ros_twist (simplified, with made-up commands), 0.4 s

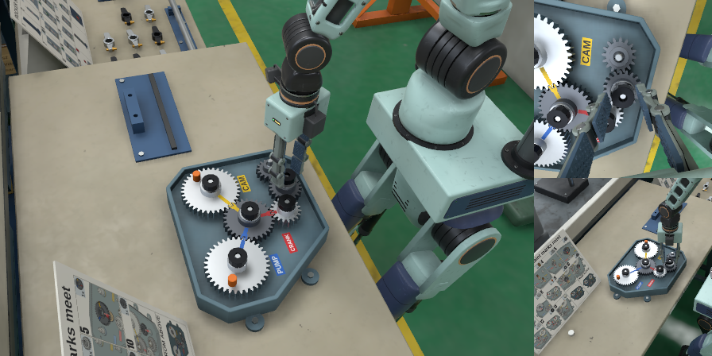R 299 -32 101, 0 0 -100, -91 -41 1, 40. Base. Camera 605 551 828, -27 -60 -75, -94 34 7

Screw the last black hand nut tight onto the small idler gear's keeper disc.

twist: {linear: {x: 0.000, y: 0.000, z: 0.000}, angular: {x: 0.00, y: 0.00, z: 0.00}}
gripper: {position: 0.018}
cmd_vel: {linear: {x: 0.000, y: 0.000}, angular: {z: 0.000}}
